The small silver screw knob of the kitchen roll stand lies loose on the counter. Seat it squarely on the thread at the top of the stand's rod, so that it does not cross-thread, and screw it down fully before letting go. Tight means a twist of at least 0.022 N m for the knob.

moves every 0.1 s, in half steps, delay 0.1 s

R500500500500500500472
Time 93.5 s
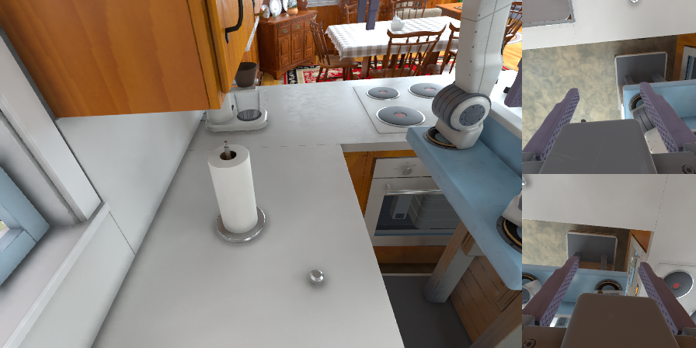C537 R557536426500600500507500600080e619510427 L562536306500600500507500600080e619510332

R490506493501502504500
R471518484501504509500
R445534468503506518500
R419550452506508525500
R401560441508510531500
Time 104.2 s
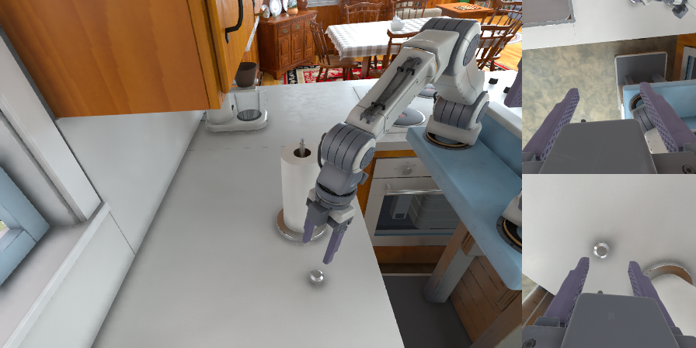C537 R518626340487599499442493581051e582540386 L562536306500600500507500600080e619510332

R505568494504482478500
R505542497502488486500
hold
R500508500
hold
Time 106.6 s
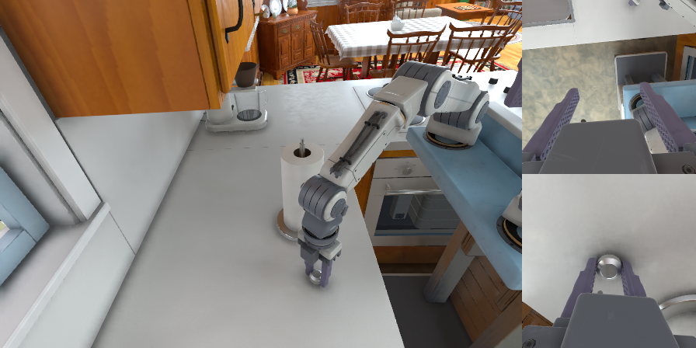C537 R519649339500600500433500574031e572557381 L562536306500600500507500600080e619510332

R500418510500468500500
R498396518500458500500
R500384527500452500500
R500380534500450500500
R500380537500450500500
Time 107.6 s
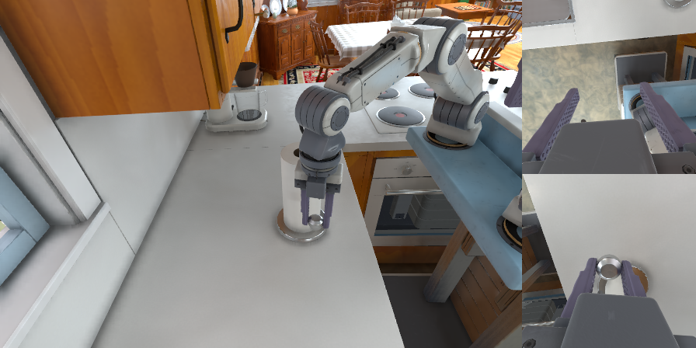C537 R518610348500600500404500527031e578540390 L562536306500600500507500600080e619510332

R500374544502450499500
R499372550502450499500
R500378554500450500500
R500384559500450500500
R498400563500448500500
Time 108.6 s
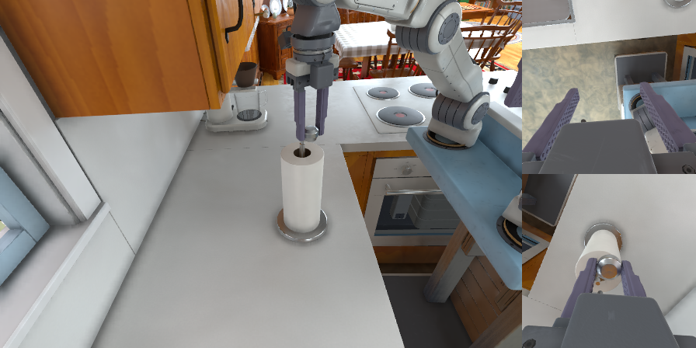C537 R518570370500600500408500461031e579533400 L562536306500600500507500600080e619510332

R498484570502456499500
R499492557502466499500
R500498537500478500500
hold
hold
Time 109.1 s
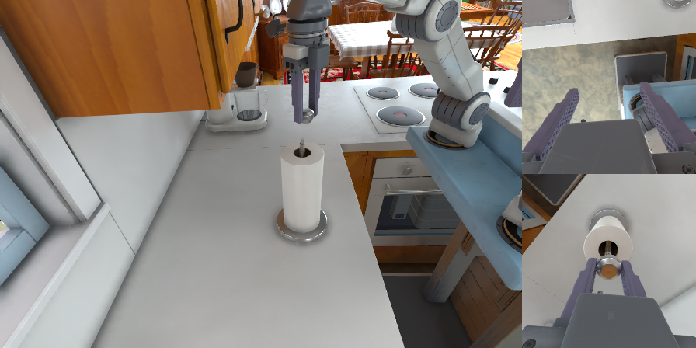C537 R517568381501600500420500440031e581529407 L562536306500600500507500600080e619510332

R500500503
hold
hold
R496514505
R493528507
R493544510
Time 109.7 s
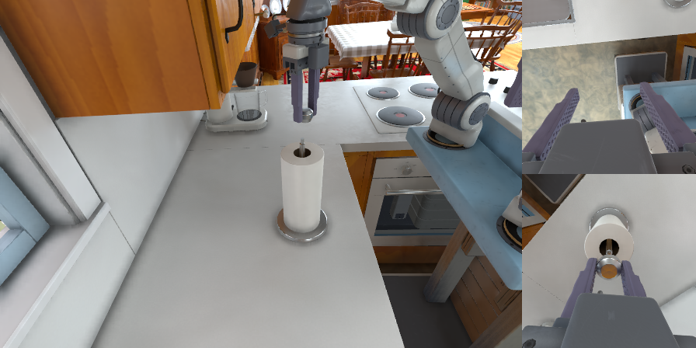C537 R517569382500600500421500439031e582528408 L562536306500600500507500600080e619510332

R491552509
R495550506
R498544504
R500534503
R500526500
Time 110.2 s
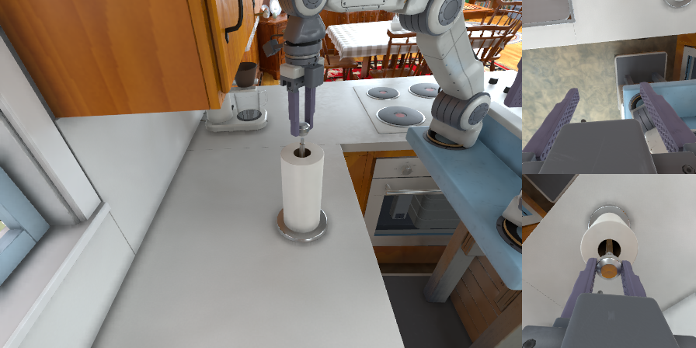C537 R516578384500600500421500439031e583527409 L562536306500600500507500600080e619510332

R500518500
R500514500
R502510499
hold
hold
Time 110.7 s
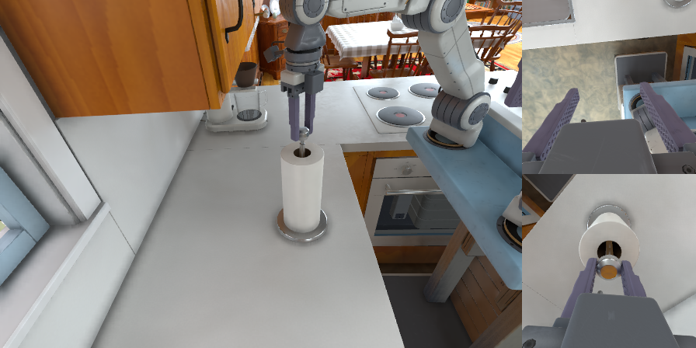C537 R516580384500600500421500439031e584526410 L562536306500600500507500600080e619510332

hold
R500502500
hold
R500500500500502500500
R500502500500512500500
R500504500500530500500
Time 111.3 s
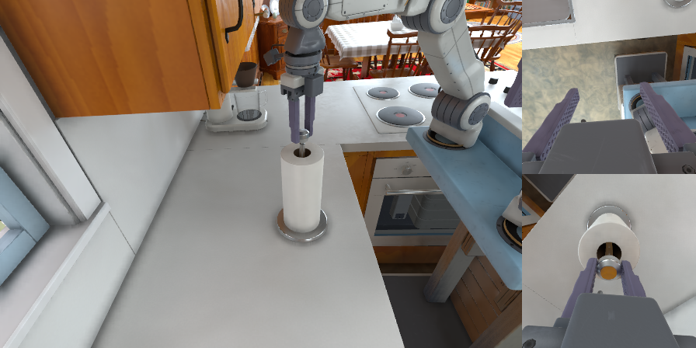C537 R516581384500600500421500439030e584526410 L562536306500600500507500600080e619510332

R500504500500562500500
R501504502500594500500
R501504502500618500500
R501504502500630500500
R500504500500634500500
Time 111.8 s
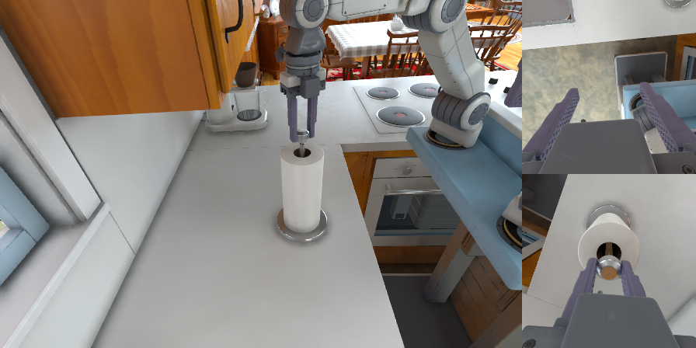C537 R516581384500600500403500475030e584526410 L562536306500600500507500600080e619510332

R500502500500636500500
R500502500500636500500
R500504500500636500500
R500502500500636500500
R500502500500636500500
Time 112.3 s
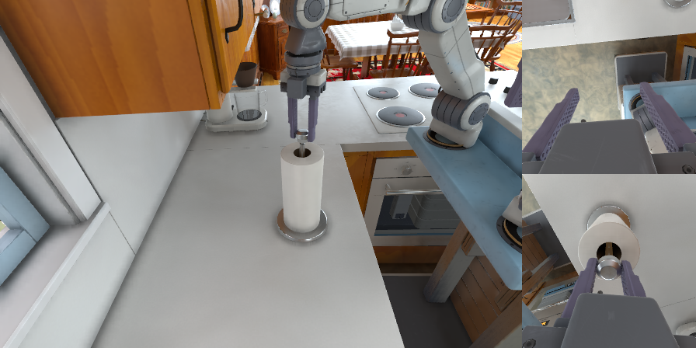C537 R516581384500600500419500558030e584526410 L562536306500600500507500600080e619510332

R500504500500638500500
R498504501500638500500
R498502501500638500500
R498502501500636500500
R498504501500636500500
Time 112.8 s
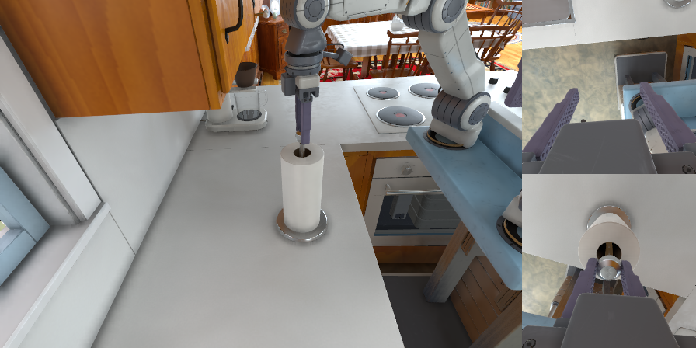C537 R516581383500600500494500600030e584526410 L562536306500600500507500600080e619510332

R498502501500636500500
R498502501500636500500
R498504501500636500500
R500504503502636499500
R500502503502636499500
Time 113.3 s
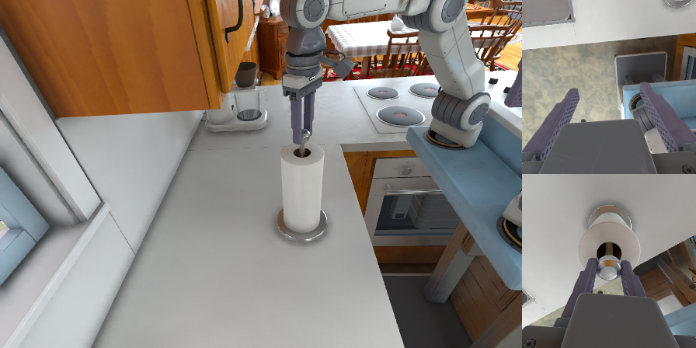C537 R516581383500600499573500568030e584526410 L562536306500600500507500600080e619510332

R500504503502638499500
R500504503502638499500
R500504503502638499500
R500502503502636499500
R500504503502634499500
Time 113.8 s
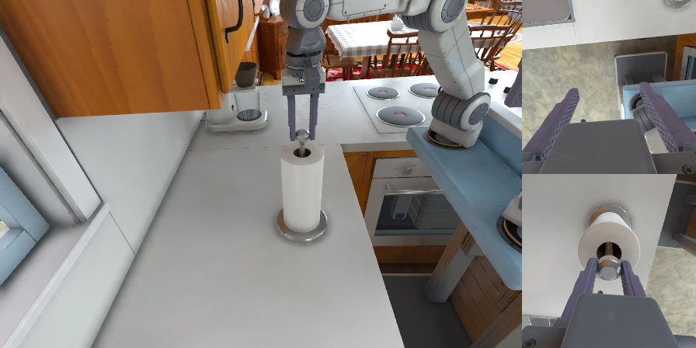C537 R516581383500600499599500486030e584526410 L562536306500600500507500600080e619510332

R500504503502608499500
R501504502502570499500
hold
hold
hold
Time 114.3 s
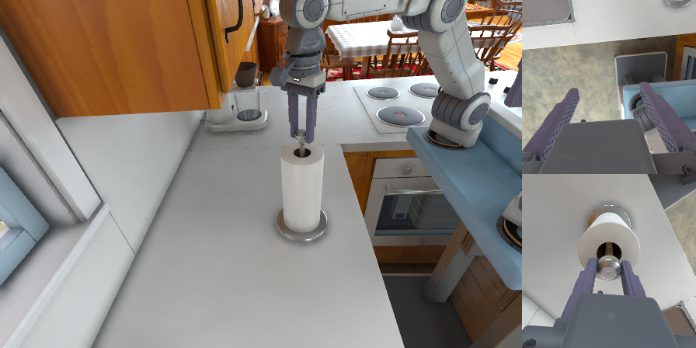C537 R516581383500600500571500430030e584526409 L562536306500600500507500600080e619510332

R501504502500502500500
hold
hold
hold
R500500500500500500500
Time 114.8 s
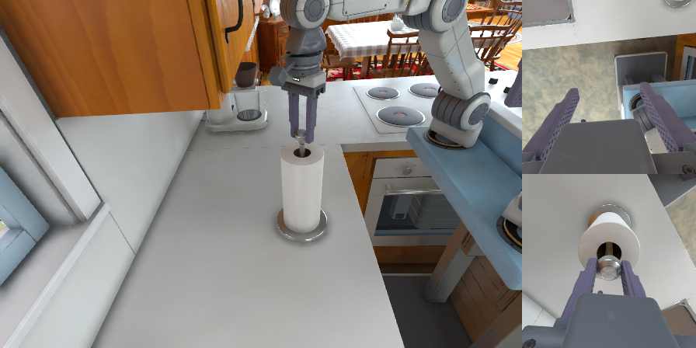C537 R516581383499600500570500428030e585526410 L562536306500600500507500600080e619510332

hold
hold
hold
hold
R500500500500500500512
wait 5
R501502502502454499500
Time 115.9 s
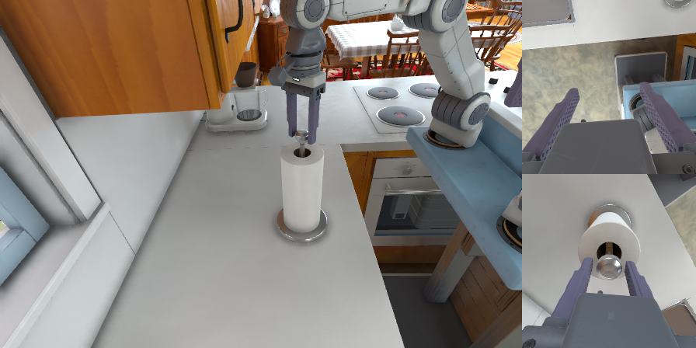C537 R516581383499600500570500428042e584526410 L562536306500600500507500600080e619510332

R501502502502406499500
R501502502502366499500
R501502502500348500500
R501500502500344500500
R500500500500342500500
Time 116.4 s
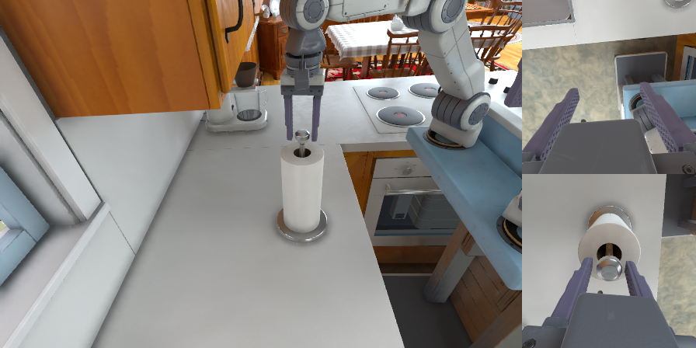C537 R516582383500600500599500485042e584526409 L562536306500600500507500600080e619510332

R502500499500340500500
R502500499500340500500
R502500499500340500500
R500500500500340500500
R500500500500340500500
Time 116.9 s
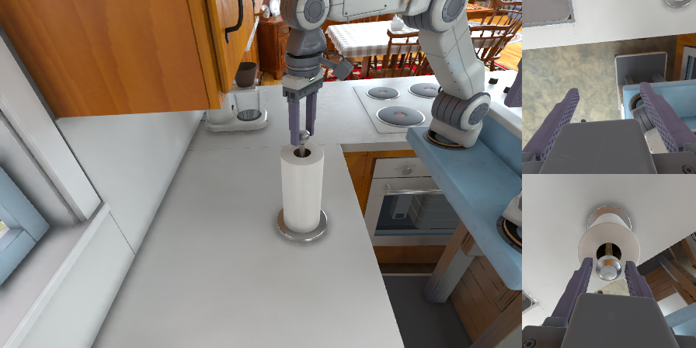C537 R516582383500600500563500578042e585526410 L562536306500600500507500600080e619510332

R501500502500340500500
R501500502500340500500
R501500502500340500500
R498500501500340500500
R498500501501340502500
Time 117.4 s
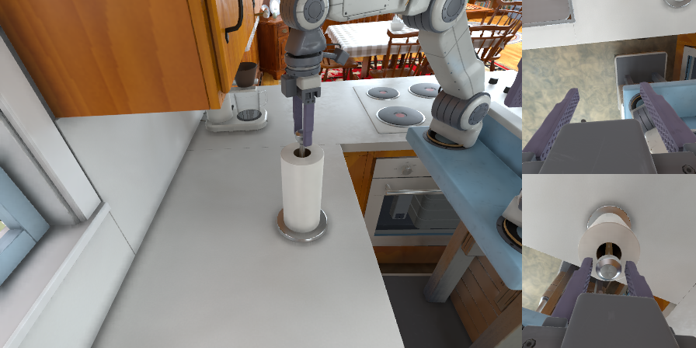C537 R516582384500600500464500593042e585526410 L562536306500600500507500600080e619510332

R498500501501340502500
R500498500501340502500
R500498500500340500500
R500500500500340500500
R500500500500340500500
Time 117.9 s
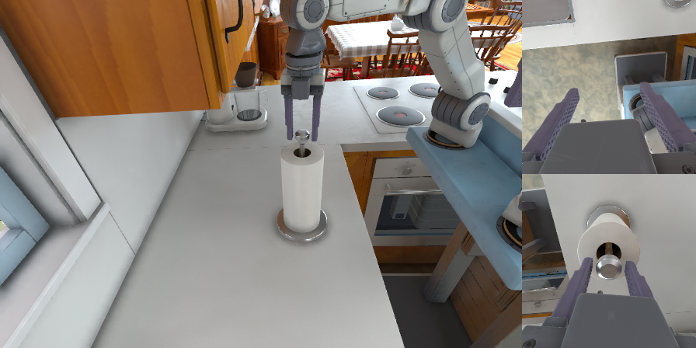C537 R516582384500600500401500516042e585526410 L562536306500600500507500600080e619510332

R500500500500346500500
R500500500500386500500
R500500500500432500500
R500500500500470500500
hold
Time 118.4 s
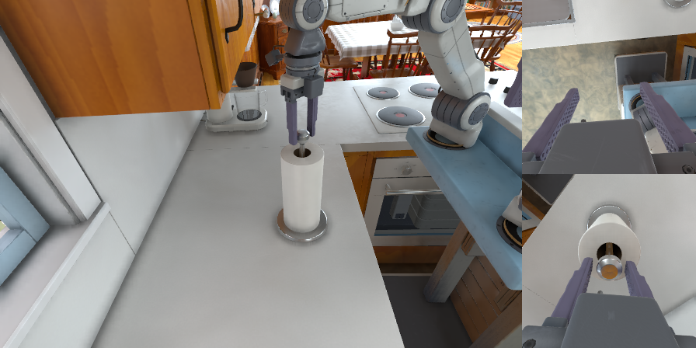C537 R516582384500600500419500441042e584526410 L562536306500600500507500600080e619510332

hold
hold
hold
R500498500500500500460
R500498500500500500460
R500498500500500500469
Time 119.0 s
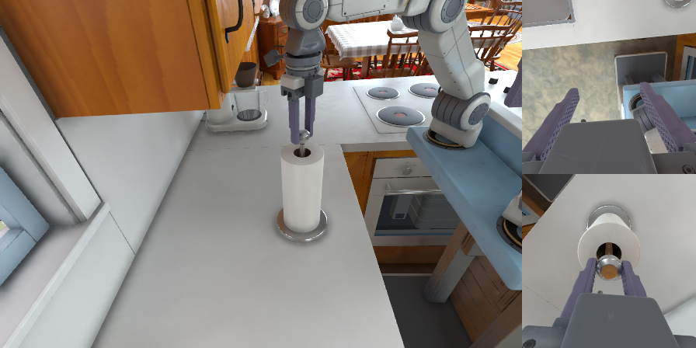C537 R516582384500600500421500439031e584526410 L562536306500600500507500600080e619510332

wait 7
R502498499500508500500
R502498499500520500500
R503500500500546500500
R503502500500578500500
R503504500500606500500
R501504502500624500500
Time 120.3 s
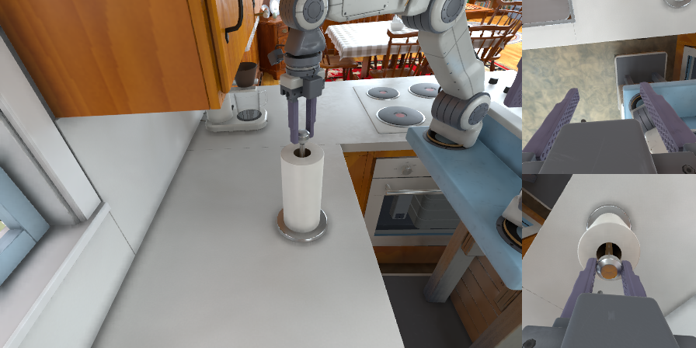C537 R516582384500600500411500454031e584526410 L562536306500600500507500600080e619510332

R500506500500632500500
R500506500500636500500
R500504500500636500500
R500504500500636500500
R500504500500636500500
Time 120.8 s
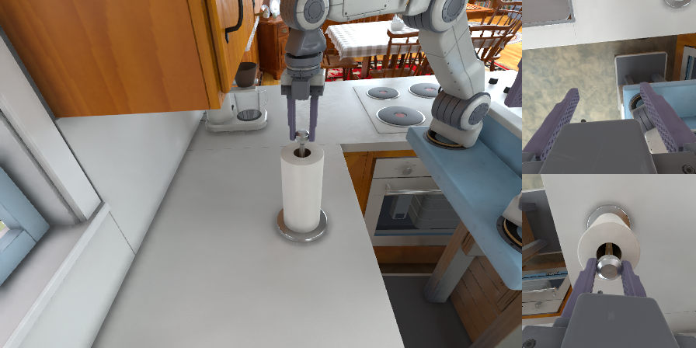C537 R516582384500600500406500535031e585526410 L562536306500600500507500600080e619510332

R500504500500636500500
R500504500500636500500
R500504500500636500500
R500504500500636500500
R500504500500636500500
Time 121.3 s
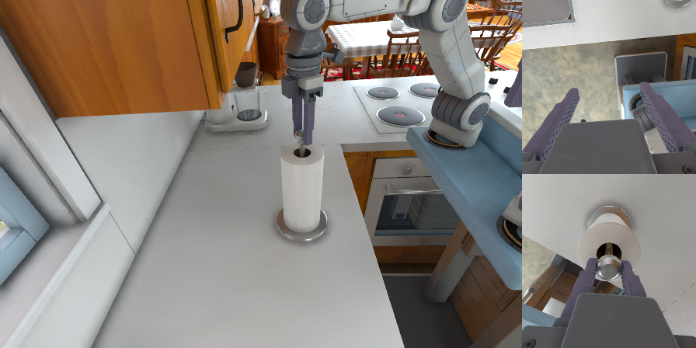C537 R516582383500600500468500595031e585526410 L562536306500600500507500600080e619510332

R500504500500636500500
R500504500500636500500
R500504500500636500500
R500504500500636500500
R500504500499636498500
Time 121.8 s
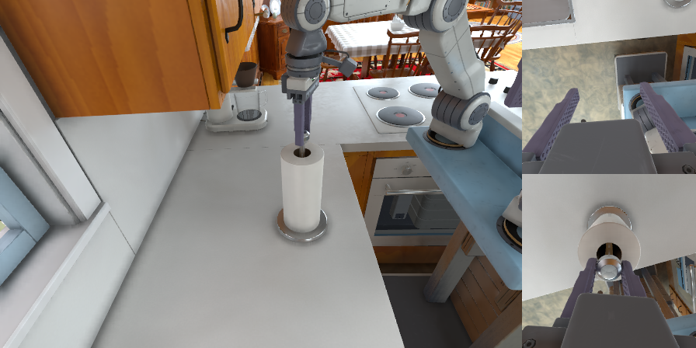C537 R516582383500600500553500585031e585526410 L562536306500600500507500600080e619510332

R501506502499636498500
R501504502499636498500
R501504502500634500500
R501504502500634500500
R501504502502636499500
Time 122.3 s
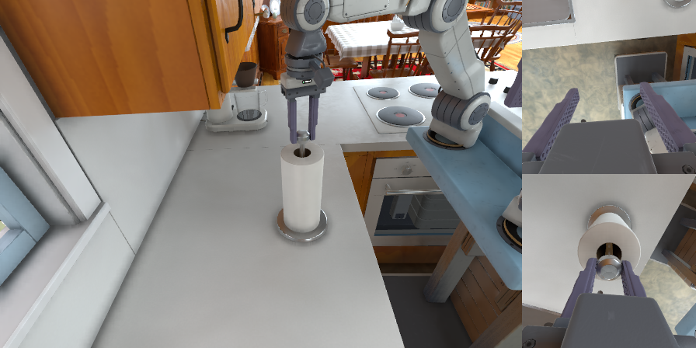C537 R516582383500600500599500512031e585526410 L562536306500600500507500600080e619510332

R501504502500636500500
R501504502500624500500
R501504502500588500500
hold
R501504502500522497500
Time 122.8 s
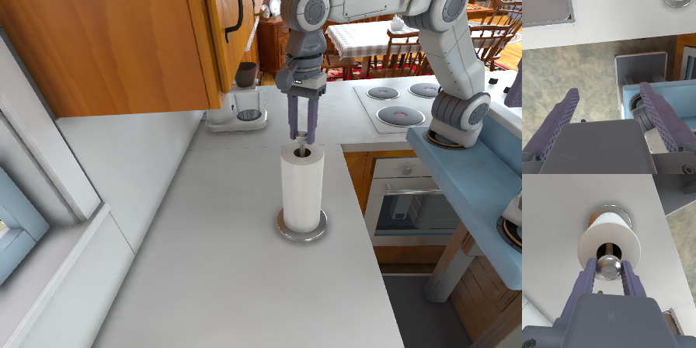C537 R516582383499600500576500435031e585526410 L562536306500600500507500600080e619510332

hold
hold
hold
R501500502500500500512
R501502502500492500500
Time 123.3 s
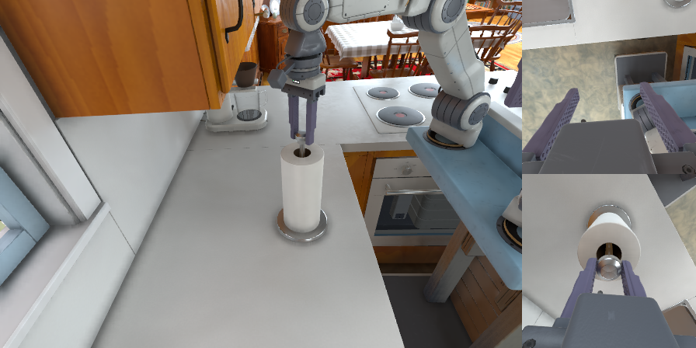C537 R516582383500600500569500428031e584526409 L562536306500600500507500600080e619510332

R501502502500452500500
R501500502500406500500
R501500502502368499500
R501500502500350500500
R500500500500344500500
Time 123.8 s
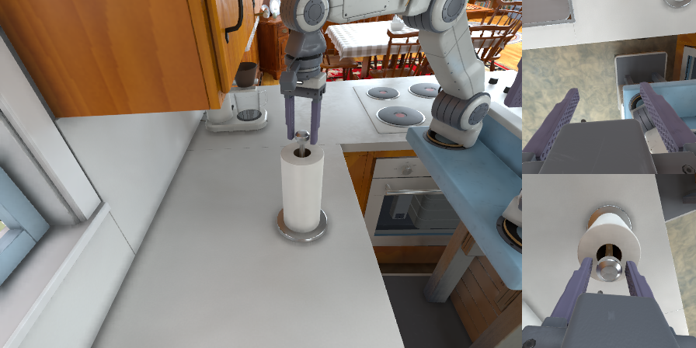C537 R516583384500600500590500457043e585526410 L562536306500600500507500600080e619510332

R500500500500342500500
R500500500500340500500
R500500500500340500500
R500500500500340500500
R500500500500340500500
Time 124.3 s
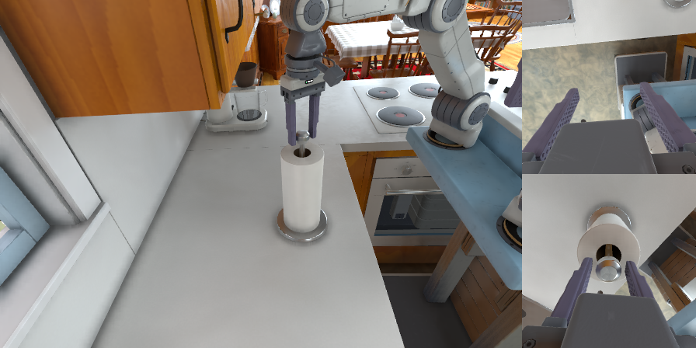C537 R516583384500600500584500555043e585526410 L562536306500600500507500600080e619510332

R500500500500340500500
R500500500500340500500
R500500500500340500500
R500500500500340500500
R500500500501340502500
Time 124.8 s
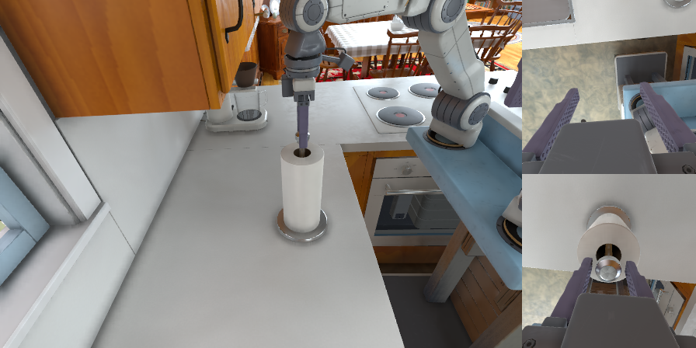C537 R516583384500600500495500600043e584526410 L562536306500600500507500600080e619510332

R500500500501340502500
R502500499500340500500
R502500499500340500500
R500500500500340500500
R500500500500340500500
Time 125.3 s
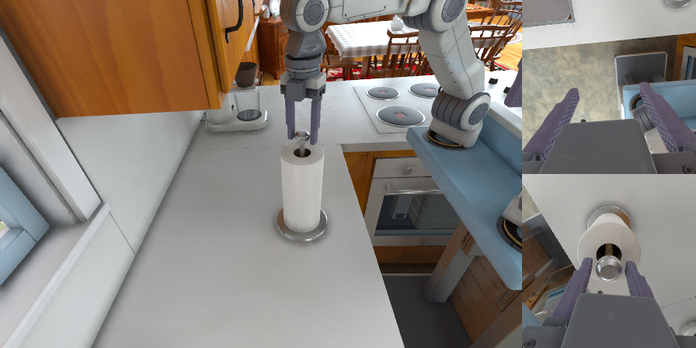C537 R516583384500600500411500546043e584526410 L562536306500600500507500600080e619510332

R500498500500340500500
R500498500500348500500
R500500500500386500500
R500500500500432500500
hold
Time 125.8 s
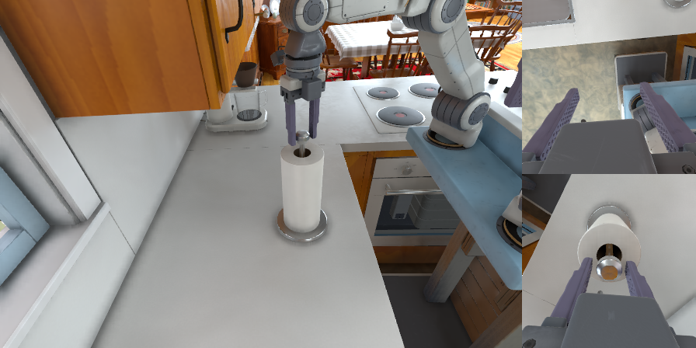C537 R516583383500600500413500450043e584526409 L562536306500600500507500600080e619510332

R500500500500490500460
R500500500500496500460
R500500500500498500468
hold
R501500502500508500500
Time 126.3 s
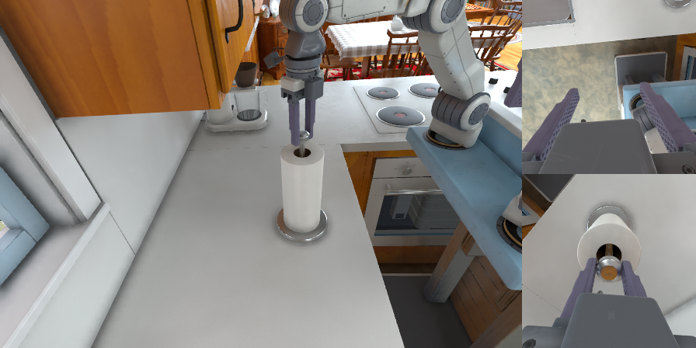C537 R516583383500600500421500439032e584526409 L562536306500600500507500600080e619510332

R501500502500548500500
R501500502500592500500
R501500502500630500500
R500500500500648500500
R500500500500656500500
